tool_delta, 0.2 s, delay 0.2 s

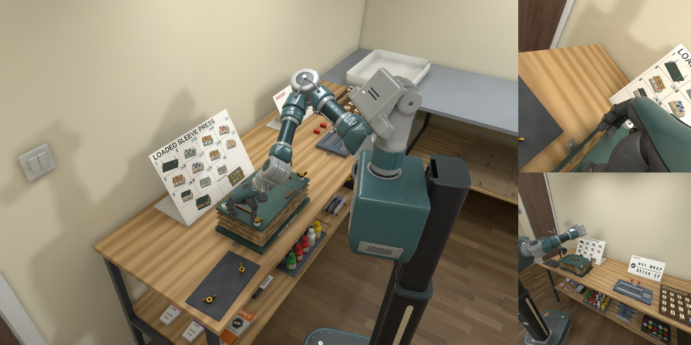R -57 914 944, 0 100 0, -97 0 23, 44, tips 20 15 125, 23 74 125, 6 74 125, -9 40 66, -22 39 60. Base. Camera 1062, 0 61 79, 100 0 0

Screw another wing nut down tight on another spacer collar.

R487467501500500475493t493507499i500500500m500500500r500500500l500500500 B500500500
